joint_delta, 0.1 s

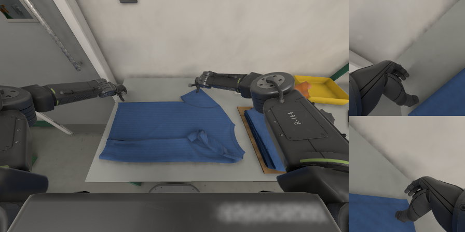R joints 86 17 -123 53 58 -30 71, 730 -151 178, 16 0 -99, 99 0 16, 48, tips 13 9 105, 18 69 105, 3 70 105, -11 70 102, -22 68 93. L joints 89 46 -121 73 56 -25 59, 661 320 173, 11 0 -99, -99 0 -11, 49, tips 13 -8 105, 18 -69 105, 3 -69 106, -11 -69 102, -23 -71 92. Torso joints 684. Base. Head 0 54. Camera 128 1 705, 58 0 -82, 0 -100 0

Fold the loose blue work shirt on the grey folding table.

R485489528445647475335497t500500500i500499500m500498500r500500500l499503499 L523548485585505460499487t500493499i500504500m500502500r500501500l500500500 T498 B500500500
